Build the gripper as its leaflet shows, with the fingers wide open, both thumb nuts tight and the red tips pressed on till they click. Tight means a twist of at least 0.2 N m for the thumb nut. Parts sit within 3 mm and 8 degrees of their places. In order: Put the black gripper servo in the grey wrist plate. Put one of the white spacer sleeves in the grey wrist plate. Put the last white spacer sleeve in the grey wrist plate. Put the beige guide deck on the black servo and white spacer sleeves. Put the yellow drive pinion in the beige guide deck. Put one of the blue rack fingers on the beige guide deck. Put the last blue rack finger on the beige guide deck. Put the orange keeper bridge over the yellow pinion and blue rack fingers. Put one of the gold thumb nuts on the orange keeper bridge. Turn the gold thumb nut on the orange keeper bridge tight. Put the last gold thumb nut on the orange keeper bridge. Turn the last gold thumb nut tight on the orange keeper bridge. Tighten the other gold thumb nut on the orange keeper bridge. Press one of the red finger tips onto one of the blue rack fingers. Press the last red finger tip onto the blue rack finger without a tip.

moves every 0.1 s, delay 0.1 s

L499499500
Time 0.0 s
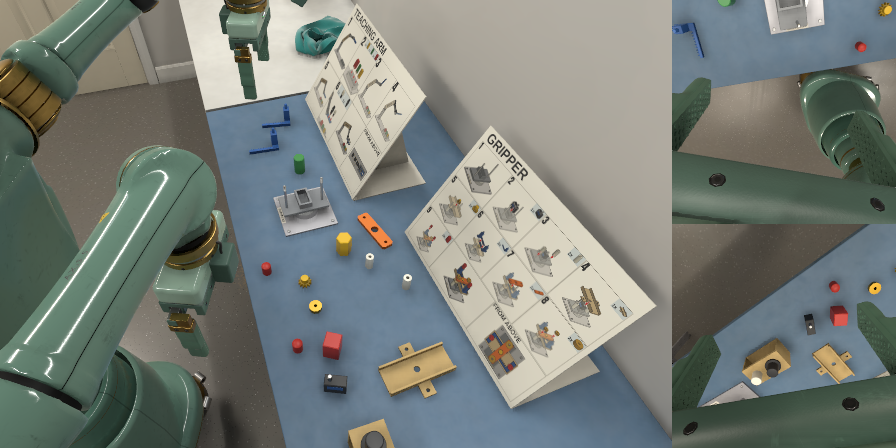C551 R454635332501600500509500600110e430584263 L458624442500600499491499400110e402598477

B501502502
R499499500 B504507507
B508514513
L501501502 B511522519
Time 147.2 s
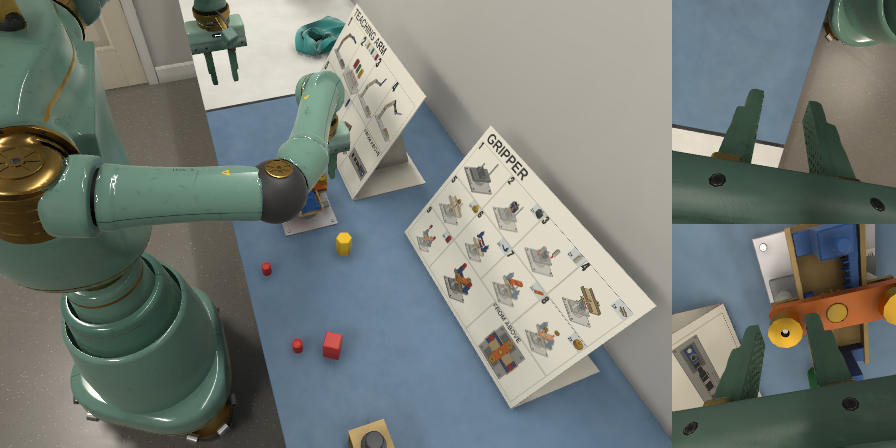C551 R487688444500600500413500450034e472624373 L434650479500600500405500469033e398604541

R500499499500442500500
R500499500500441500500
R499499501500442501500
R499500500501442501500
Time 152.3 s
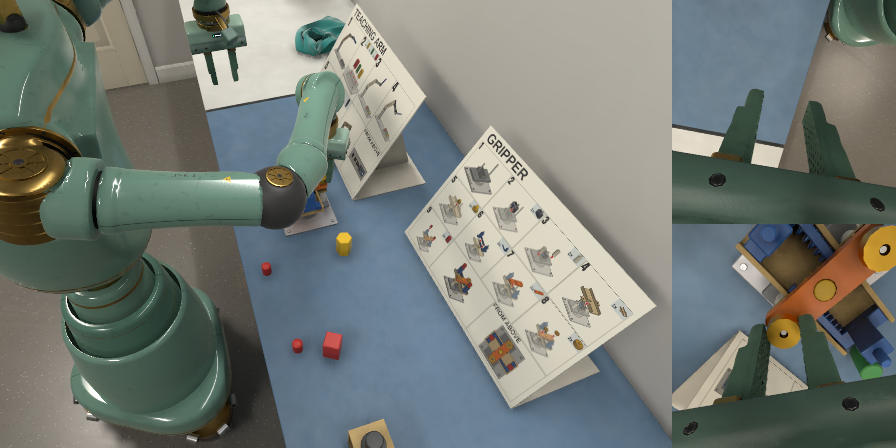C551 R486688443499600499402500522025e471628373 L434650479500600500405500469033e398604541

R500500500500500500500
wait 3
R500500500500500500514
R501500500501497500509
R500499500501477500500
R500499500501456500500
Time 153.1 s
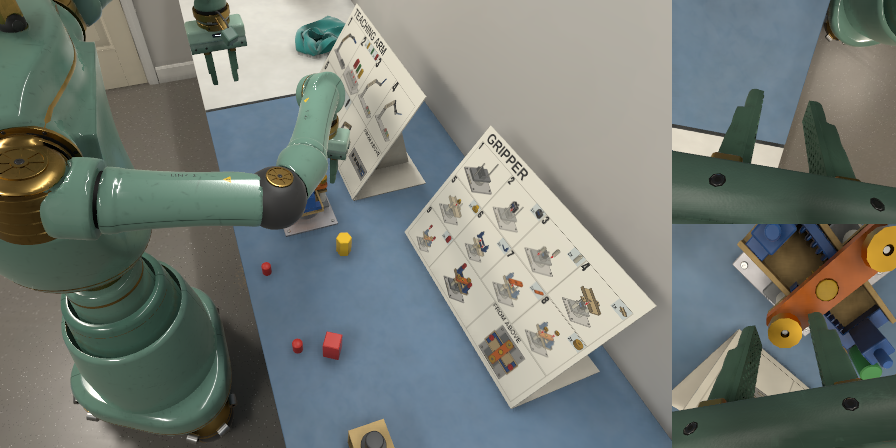C551 R487688444500600500400500500039e472628373 L434650479500600500405500469033e398604541

R499499500501445500500
R499499500500442500505
R499499500500441500500
R500499500501441500500
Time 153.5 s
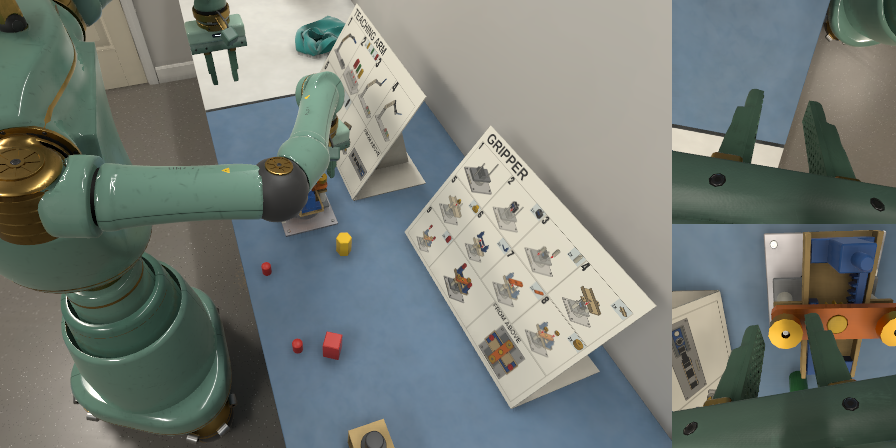C551 R487688444500600500434500425034e472623373 L434650479500600500405500469033e398604541

R500500499501441500500
R500499499500442500500
R499499500500441500500
R499499500500441501500
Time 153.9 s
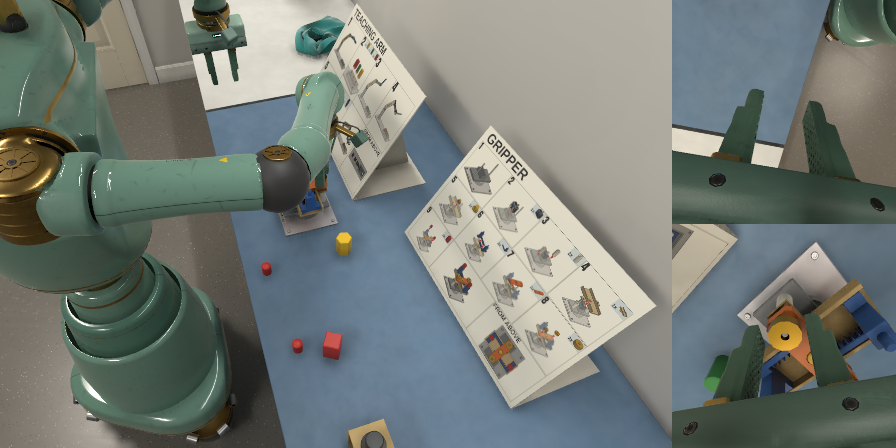C551 R487688444500600500502500400034e473618374 L434650479500600500405500469033e398604541

R500499500501442501500
R500499500501442500500
R499499500501441500500
R499500500500441500500
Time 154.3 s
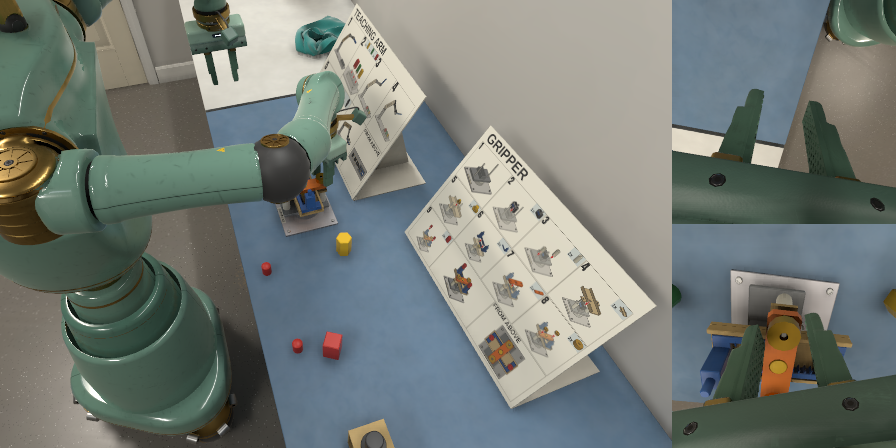C551 R487688444500600500583500445034e473615375 L434650479500600500405500469033e398604541

R500500500500441500500
R500499500501442500500
R499499500501441501500
R500499499500441500500
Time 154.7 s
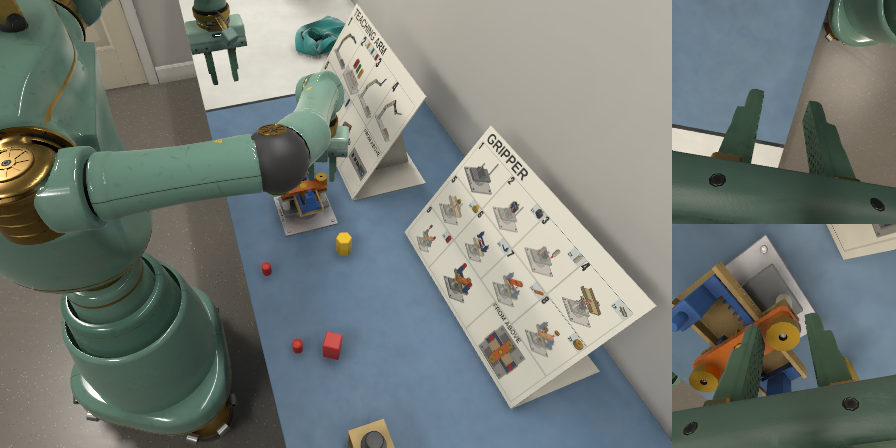C551 R487688444500600500599500516034e473611376 L434650479500600500405500469033e398604541

R500499500500441500500
R499500500500442501500
R500499500501442501500
R500499499501445500487
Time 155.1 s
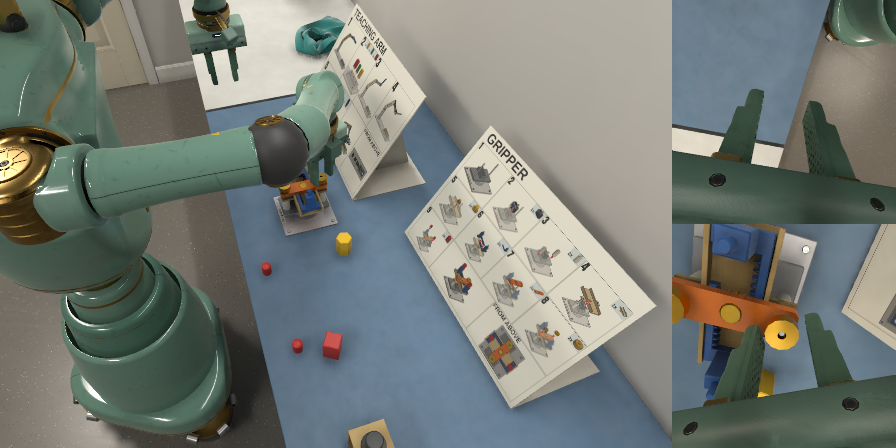C551 R487688444500600500552500585034e473609377 L434650479500600500405500469033e398604541

R499500499500465500500
R499500500500487500500
hold
R500500501500504500500
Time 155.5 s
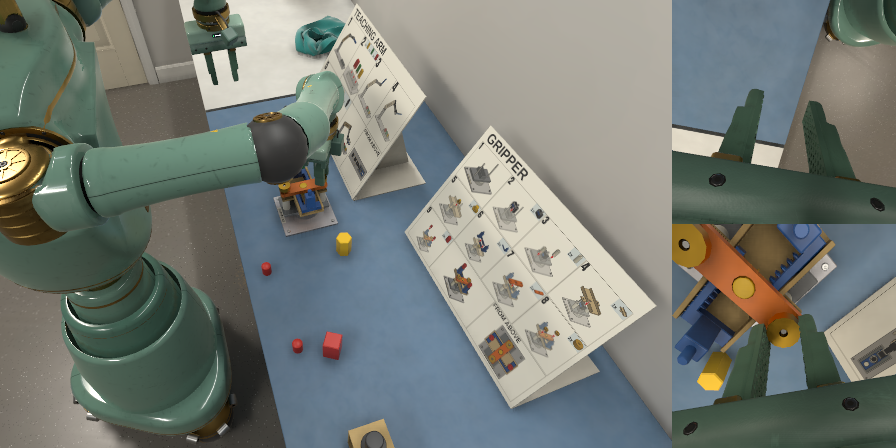C551 R487688443500600500524500597024e473608377 L434650479500600500405500469033e398604541

R500500501500524500495
R500500501500546500500
R500500501500557500500
R500500501500560500500
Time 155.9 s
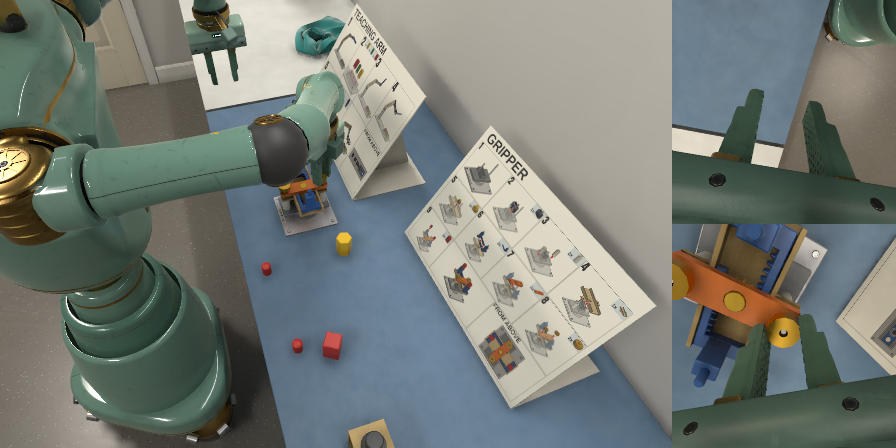C551 R487688443500600500570500572024e473609376 L434650479500600500405500469033e398604541

R500500501499560499500e500508498
R500500501499560499500
R500500502500560500500
R501500502501560499500
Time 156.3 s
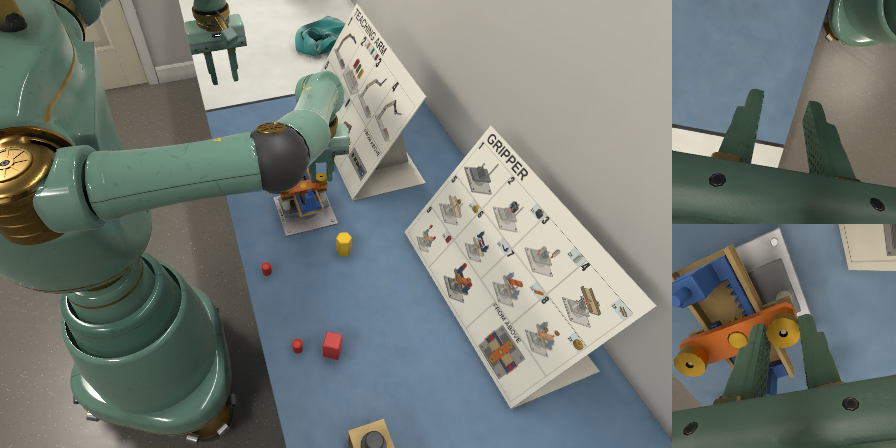C551 R486688443500600499600500495024e473612375 L434650479500600500405500469033e398604541

R501500502500560499500
R501500502500561499500
R501500502500560499500
R501500501500560499500
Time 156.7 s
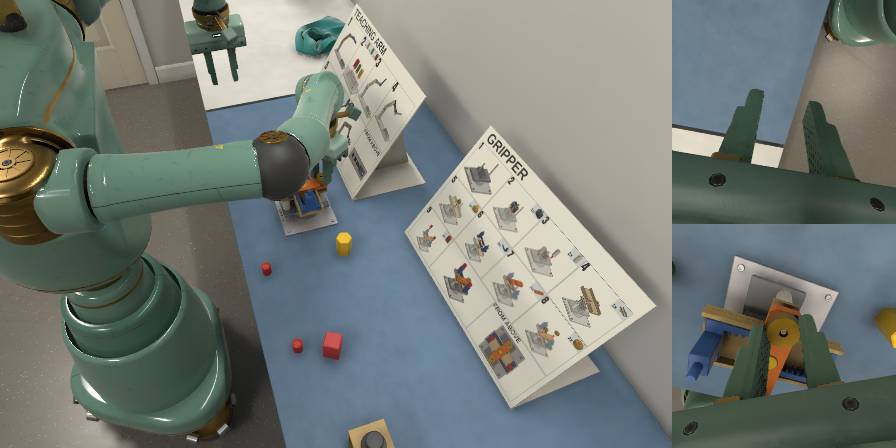C551 R486688443499600499561500421024e473615375 L434650479500600500405500469033e398604541

R502500501500560499500
R502500501500560499500
R502500501500560499500
R502500501499560499500
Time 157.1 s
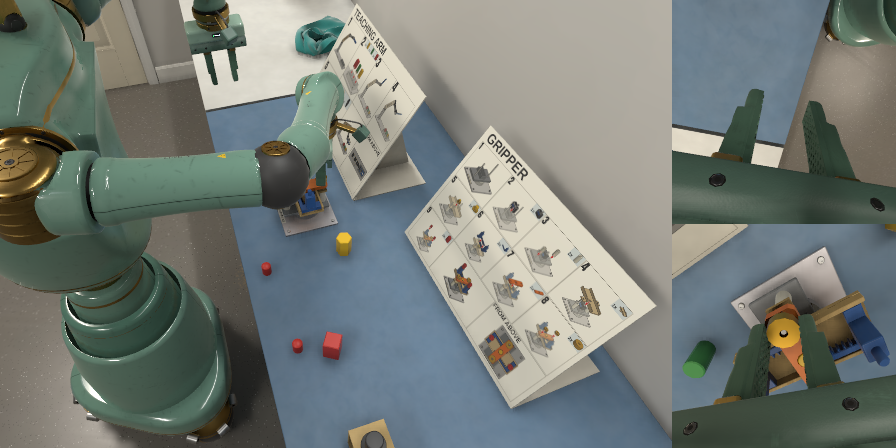C551 R486688443499600500480500402024e473619373 L434650479500600500405500469033e398604541

R502500501499560499500e499514499
R502500500499560499500
R502500500500560499500
R501500500500560499500
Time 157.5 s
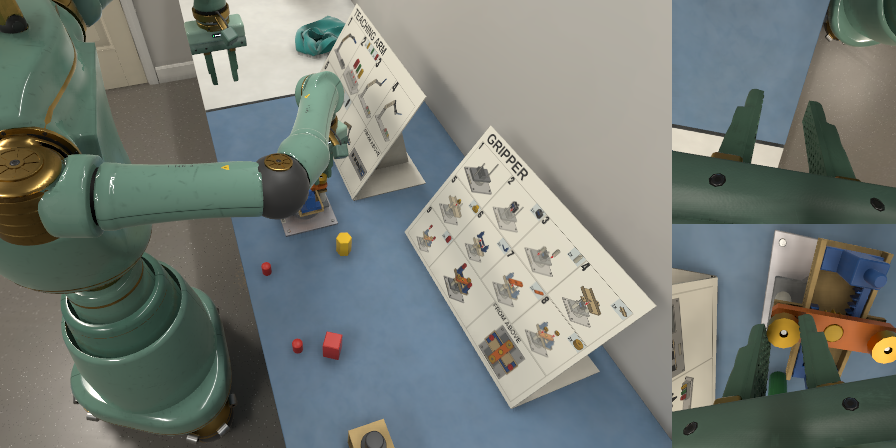C551 R486688444499600500413499450024e472624373 L434650479500600500405500469033e398604541

R501500500500561499500
R501500500500556499500
R501500500500535500500
R501500500500513500500
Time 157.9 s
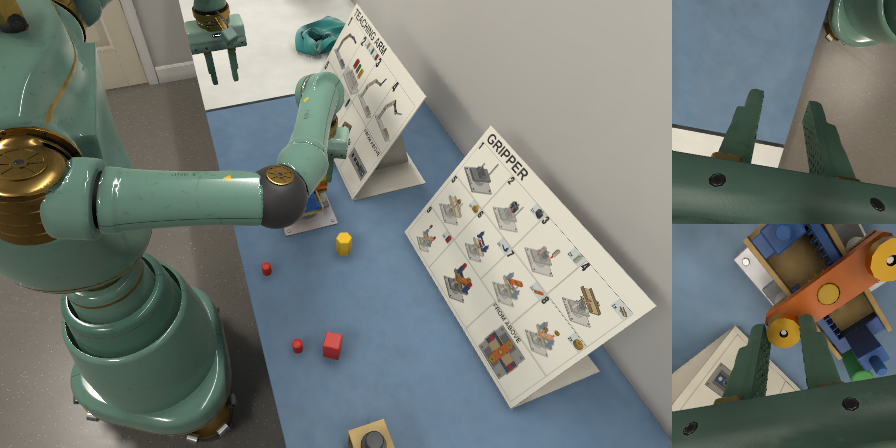C551 R486688444500600500402500522024e472628373 L434650479500600500405500469033e398604541

hold
hold
R500500500500500500500
hold
hold
hold
R500500500500500500500
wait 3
R500500500500499500515
R501500500500494500509
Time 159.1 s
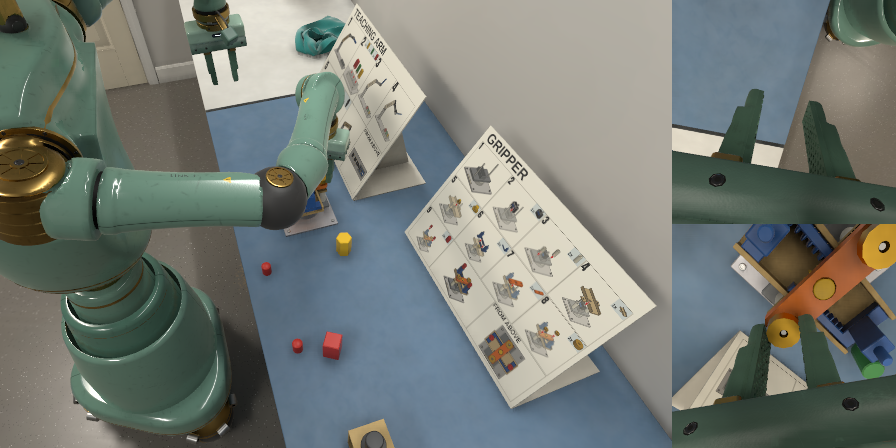C551 R486688444499600500403500523024e472628373 L434650479500600500405500469033e398604541

R501500500500475500500
R501500500501455500500
R501500500501443500500
R501500500500440500500
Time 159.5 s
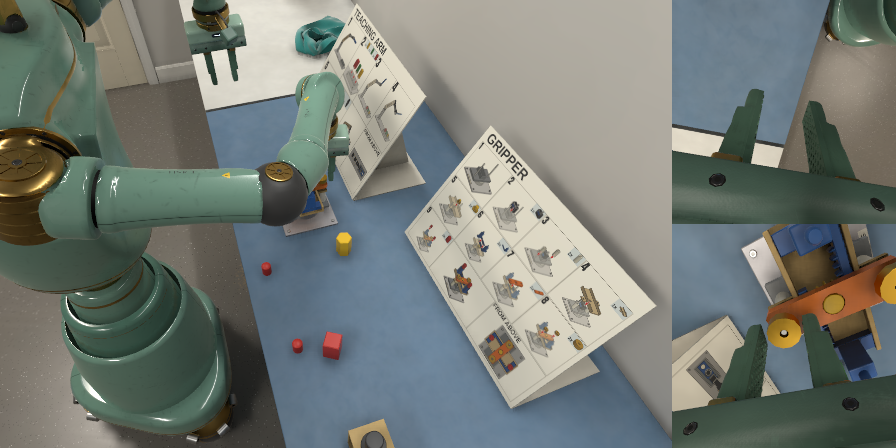C551 R487688444500600500409500459033e472625373 L434650479500600500405500469033e398604541

R499499500500440500500
R499498500501440500500
R499499500501440500500
R500500499501440500500
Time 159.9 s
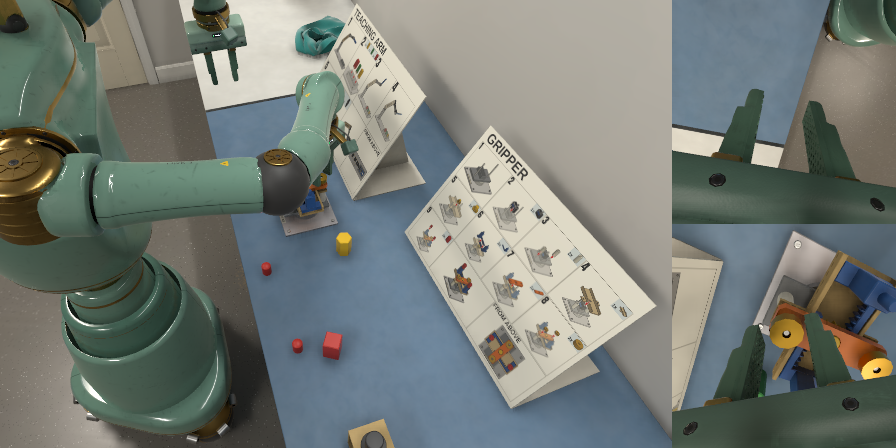C551 R487688444500600500473500404033e473620373 L434650479500600500405500469033e398604541

R500499500500440500500
R500499499500440500500
R499499500501441500500
R499500500501440501500
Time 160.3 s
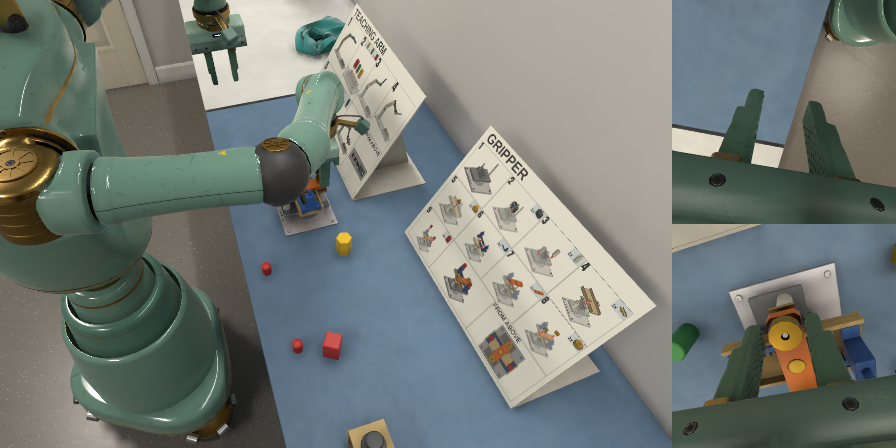C551 R487688444500600500556500417033e473616374 L434650479500600500405500469033e398604541

R500499500500440500500
R500499500500440500500
R499499500501441500500
R499500499501441501500
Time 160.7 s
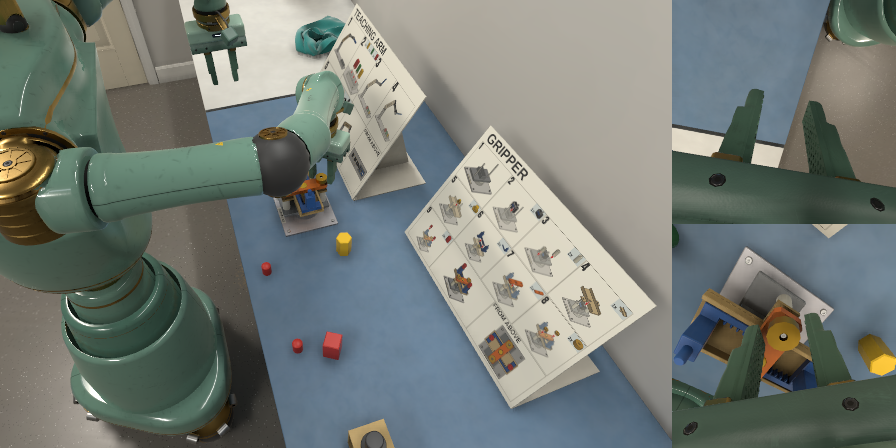C551 R487688444500600500598500479033e473613375 L434650479500600500405500469033e398604541

R500499499500440500500
R500499500500440500500
R499499500500440500500
R500499500501440501500
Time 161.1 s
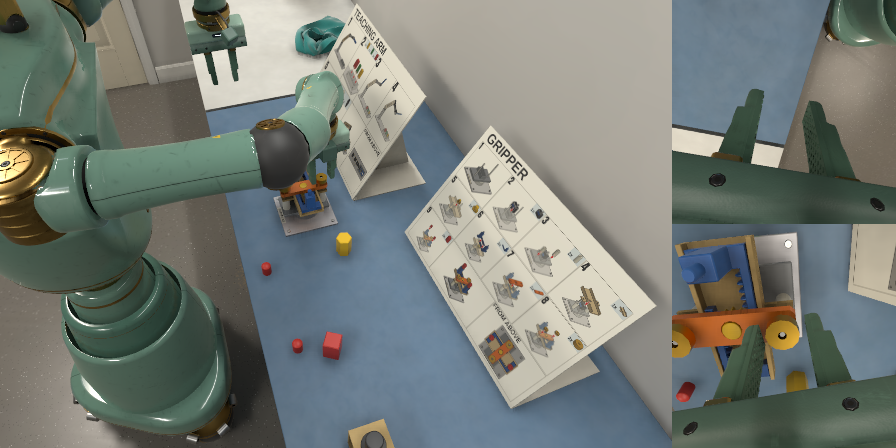C551 R487688444500600500579500561033e473610376 L434650479500600500405500469033e398604541

R500499500501440501500
R500500500500440500500
R499500500500440500500
R499499500500444500466
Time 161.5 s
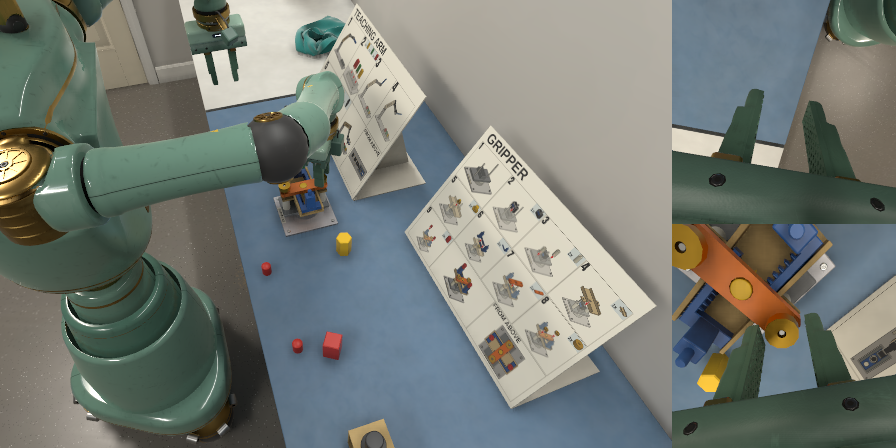C551 R487688444500600500493500600028e473608377 L434650479500600500405500469033e398604541

R499499500500465500500
R500499500500487500500
hold
R500499500500500500500
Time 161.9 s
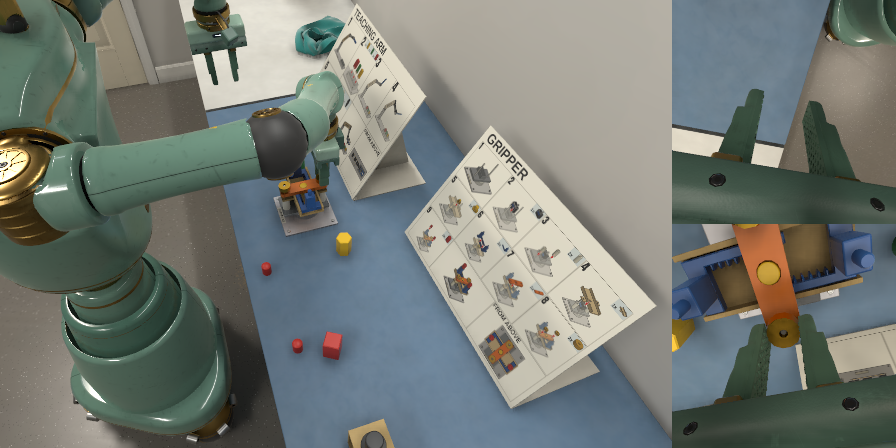C551 R487688444500600500472500596024e472607377 L434650479500600500405500469033e398604541

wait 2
R500499500500522500500
R500499500500544500500
R500499501500553500500
R499499501500553500500
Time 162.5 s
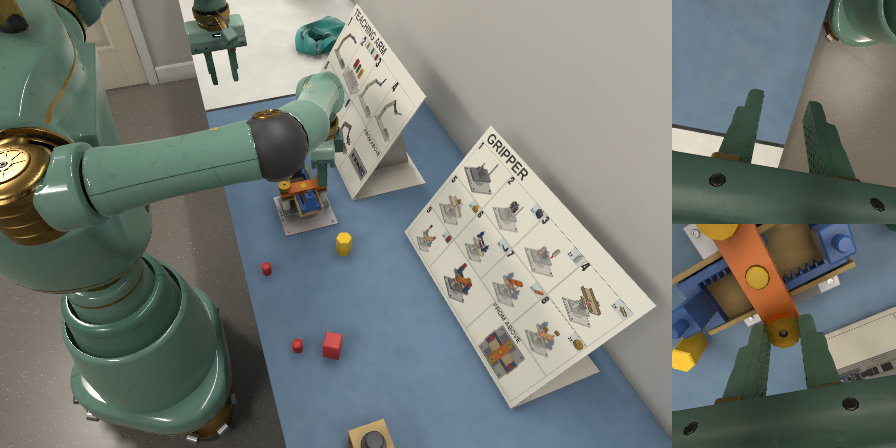C551 R487688443500600500511500599024e473608377 L434650479500600500405500469033e398604541

R500499501500554500500
R500499501499555500500e501509498
R500499501499555500500
R500499501500554500500
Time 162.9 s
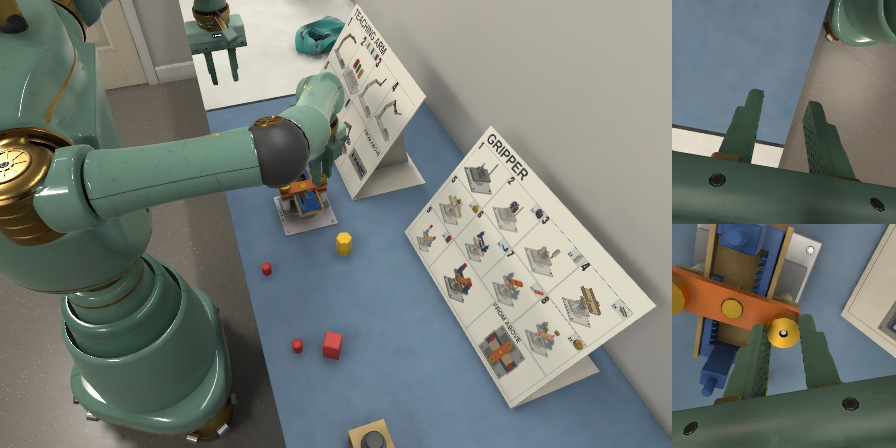C551 R487688443500600500578500562024e473611376 L434650479500600500405500469033e398604541

R500499502500554499500
R500499502500554499500
R501499502500553499500
R501499502500554499500
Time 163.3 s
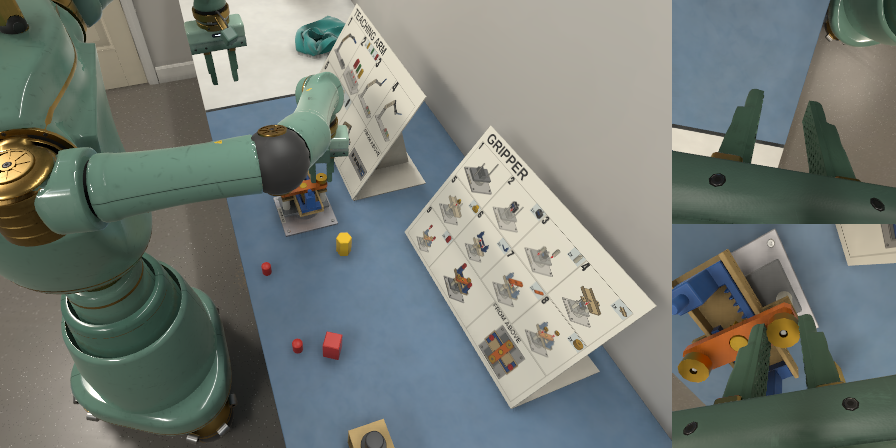C551 R486688443500600500599500489024e473613375 L434650479500600500405500469033e398604541

R501499502500554499500
R501499502500554499500
R501499502500555499500
R502499502500552499500
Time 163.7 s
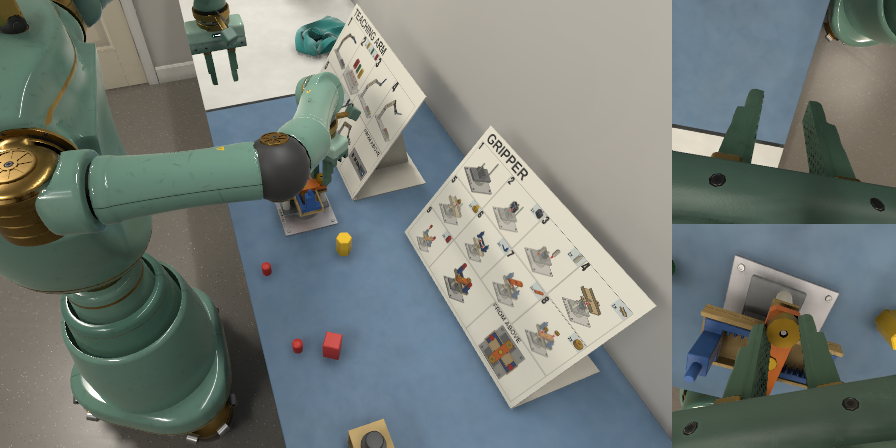C551 R486688443499600500556500417024e473616374 L434650479500600500405500469033e398604541

R502499501500537499500
R500500500500486500500
hold
hold
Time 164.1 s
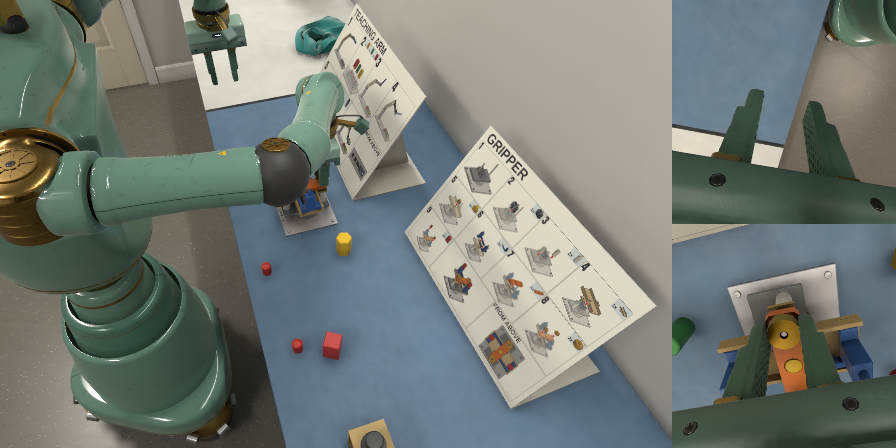C551 R487688443499600499550500414024e473616374 L434650479500600500405500469033e398604541

hold
hold
R499500500501506500500
R499500500501512500500
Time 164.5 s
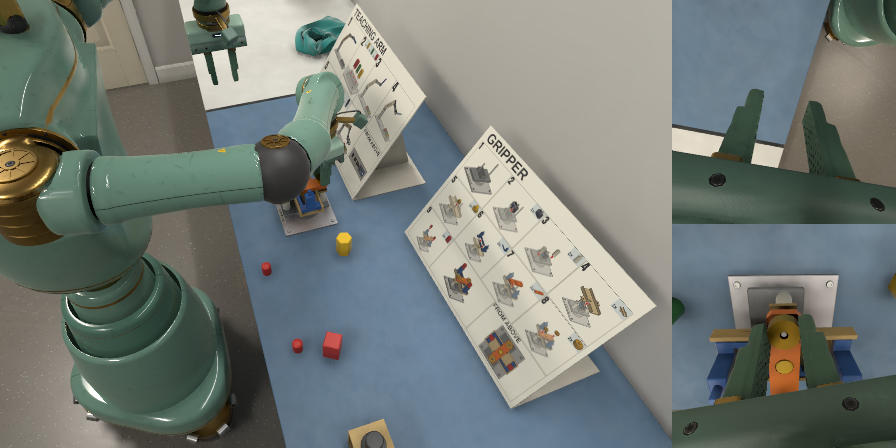C551 R487688443500600500546500411024e473616374 L434650479500600500405500469033e398604541

R499500500501510500500
R499500500500505500500
hold
hold
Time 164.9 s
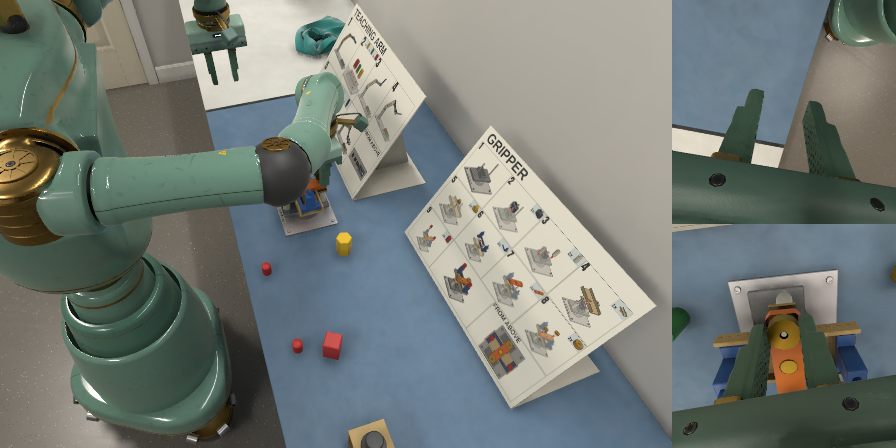C551 R486688443500600500541500409024e473616374 L434650479500600500405500469033e398604541

R499499500500501500515
R499498500500497500510
R499493500500478500500
R498487499500458500500
R492488497501447500500
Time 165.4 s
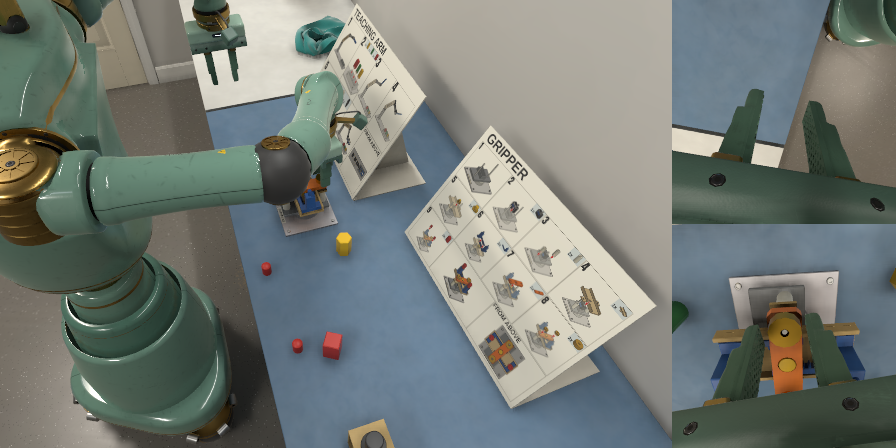C551 R486686443500600500567500426034e473613374 L434650479500600500405500469033e398604541

R485494494501445500500
R476498492500445500500
R469499490500444500500
R468499490500445501500
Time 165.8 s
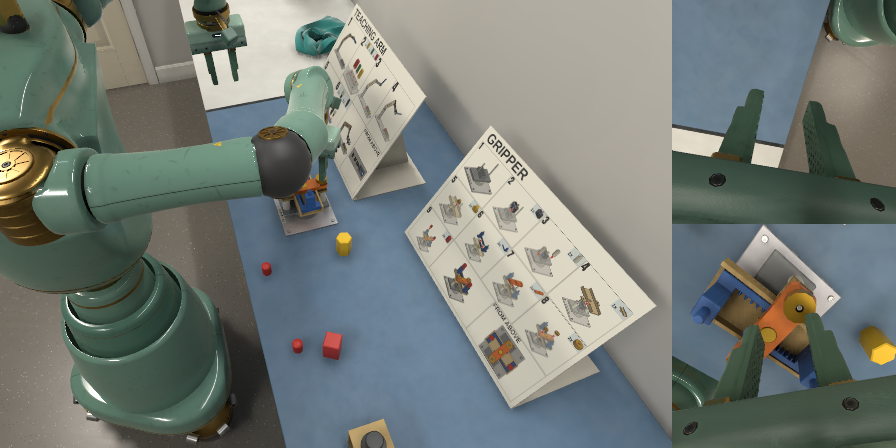C551 R477684441501600500600499498034e474609371 L434650479500600500405500469033e398604541

R469500490500445501500
R476500492500444501500
R484502494500444500500
R492507498500444500500
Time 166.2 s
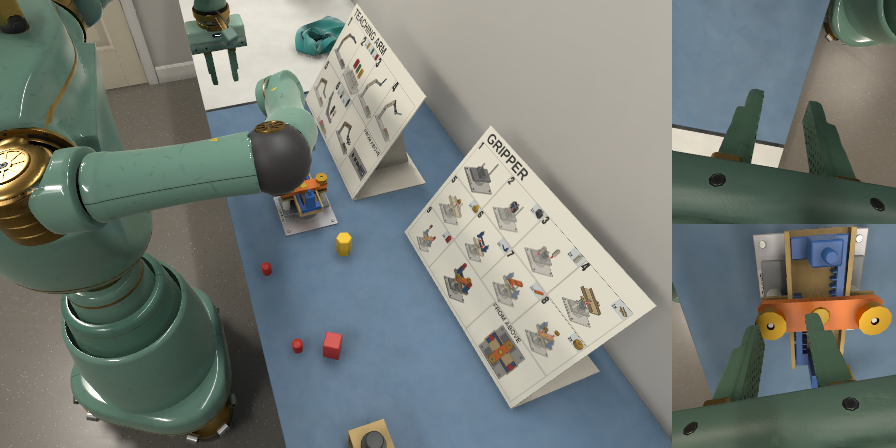C551 R467685437500600500577500564034e474604369 L434650479500600500405500469033e398604541

R497512499500445501500
R500509500500444501500
R500503500500448500466
R500500500500467500500
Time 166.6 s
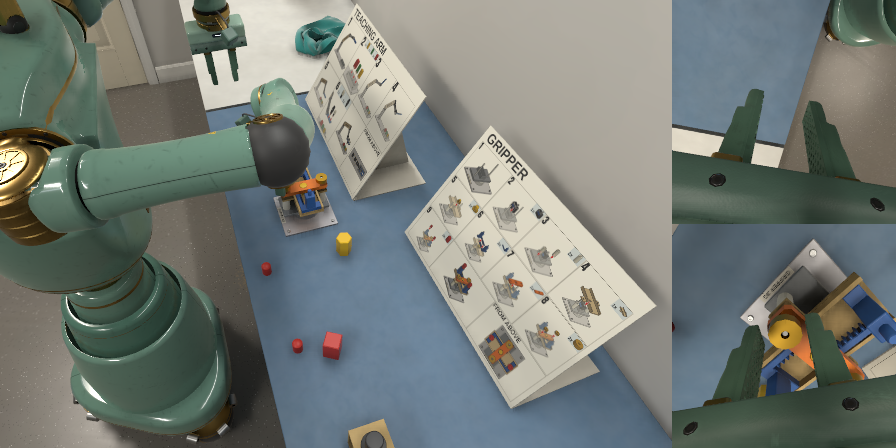C551 R466688437500600500498500600026e474603371 L434650479500600500405500469033e398604541

R499499500
hold
R499499500500500500500
hold
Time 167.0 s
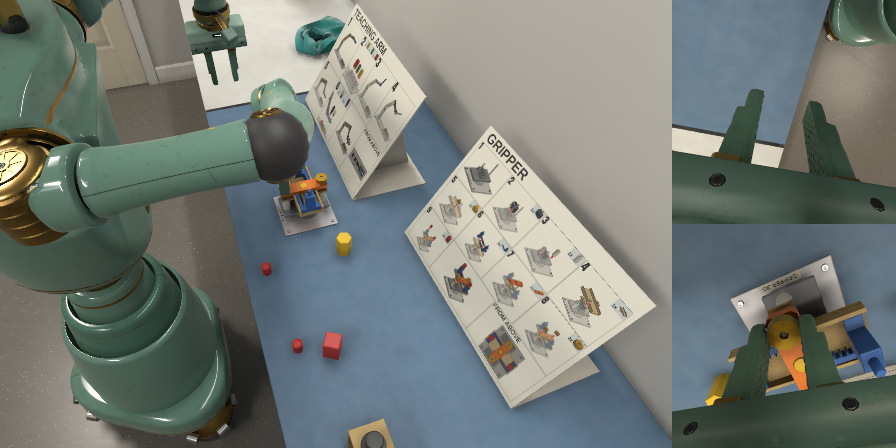C551 R466688437500600500487500599025e473603372 L434650479500600500405500469033e398604541

hold
R499499500500517500500
R499499500500533500500
R499499500500541500500
R499499499500541500500
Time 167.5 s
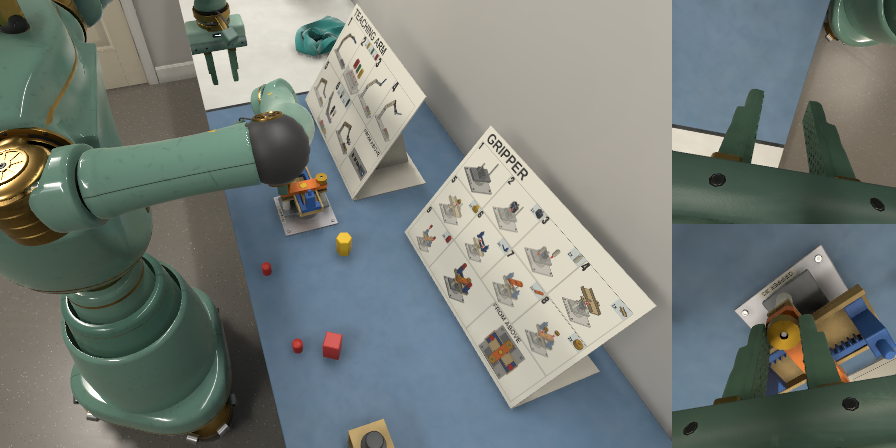C551 R466688437500600500525500597025e474604371 L434650479500600500405500469033e398604541

R499499499500542500500
R499499499500540500500
R499499500500535500500
R499499500499530500500
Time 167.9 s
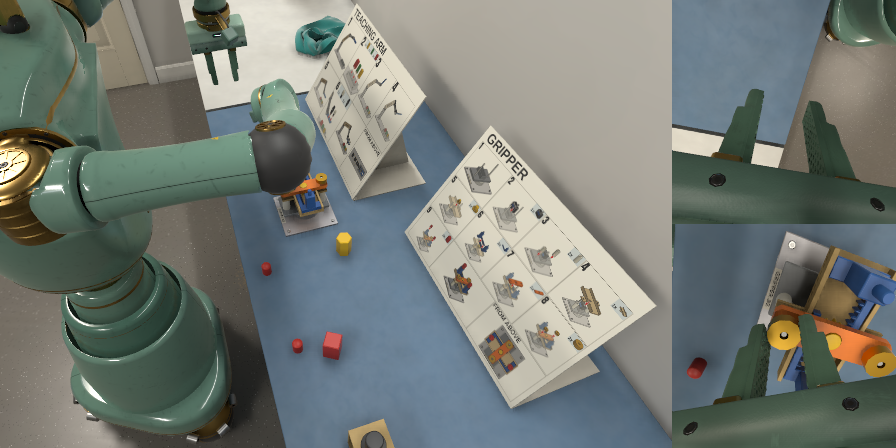C551 R466688437500600500573500569025e474607370 L434650479500600500405500469033e398604541

R499499499499527500500
R499499499500527500500
R499499499500527500500
R499499499500527500500
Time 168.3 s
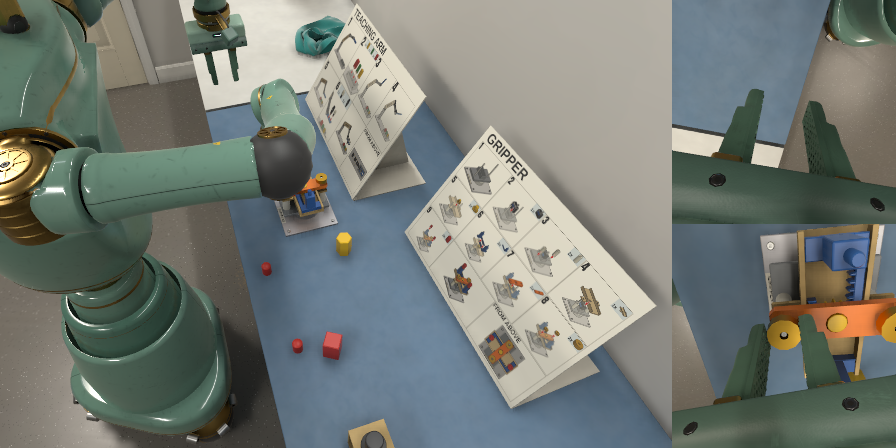C551 R466688437500600500595500530025e474609369 L434650479500600500405500469033e398604541

R499499499500526500500
R499499499500525500500
R499499499500519500500
R499499499500513500500
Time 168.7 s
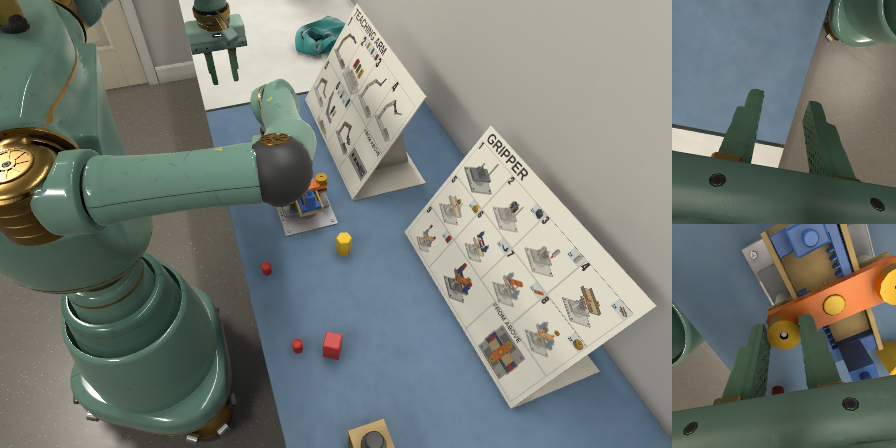C551 R466688437500600501600500500025e474611368 L434650479500600500405500469033e398604541

R499499499500510500500
R499499499500509500500
R499499499500509500500
R499499499500510500500
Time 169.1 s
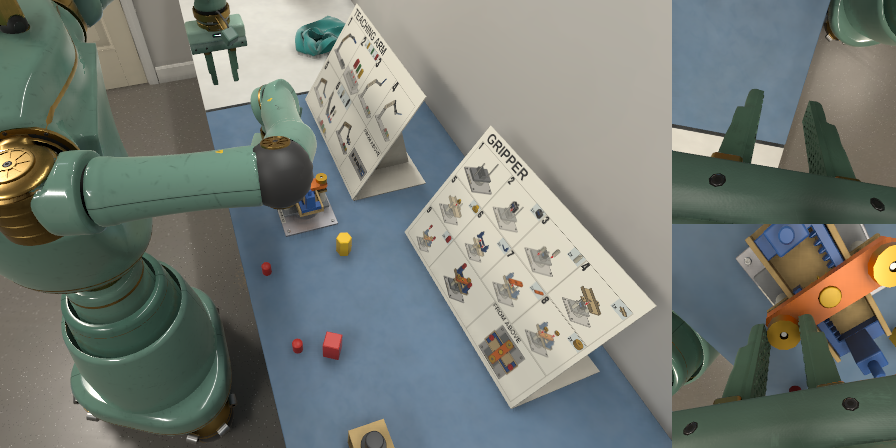C551 R466688437500600501599500486025e474611368 L434650479500600500405500469033e398604541

R499499499499515500500
R499499499499522500500
R499499499500526500500
R499499499500526500500
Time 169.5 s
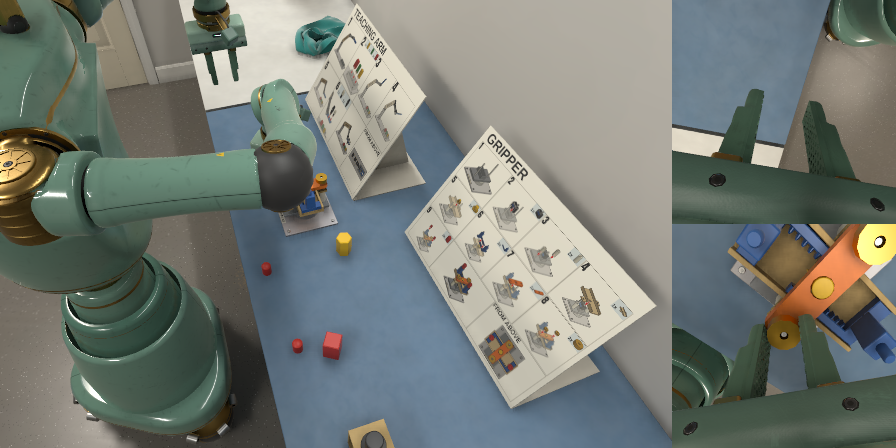C551 R466688437500600501590500456025e474613367 L434650479500600500405500469033e398604541

R499499499500520500500
R499499499499513500500
R499499499499509500500
R499499499500509500500
